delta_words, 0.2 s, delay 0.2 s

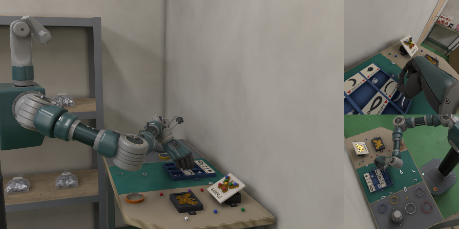R 76 528 1377, 35 93 13, 55 -9 -83, 0, tips 17 36 106, 19 51 108, 7 44 69, -10 41 61, -22 40 55. Base. Camera 573, 0 22 98, 100 -1 0

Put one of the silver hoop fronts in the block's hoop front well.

R left 61 down 6 away 91 tipnear 1 ccw 12 tipleft 1 open 1t500502499i500498499m500500500r500500500l500500500 B500500500
